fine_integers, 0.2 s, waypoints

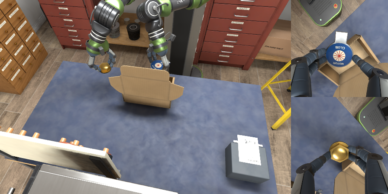R 561 -247 135, -2 1 -100, -79 62 2, 38, tips 0 -28 144, 12 28 146, -12 28 146. L 481 -22 125, -2 -2 -100, 66 75 -2, 63, tips 0 40 144, 12 -41 146, -12 -40 146. Base. Camera 1072 129 764, -53 -20 -83, -29 95 -4
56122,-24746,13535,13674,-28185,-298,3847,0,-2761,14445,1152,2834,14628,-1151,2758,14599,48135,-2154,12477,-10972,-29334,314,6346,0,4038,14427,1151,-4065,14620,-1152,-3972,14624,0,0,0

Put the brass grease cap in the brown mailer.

56272,-24699,13501,13574,-28234,-294,2358,0,-1408,14067,1151,1573,14329,-1152,1665,14301,48287,-2149,12495,-10965,-29317,305,4954,0,2439,14242,1151,-2803,14484,-1151,-2810,14493,-439,-437,315
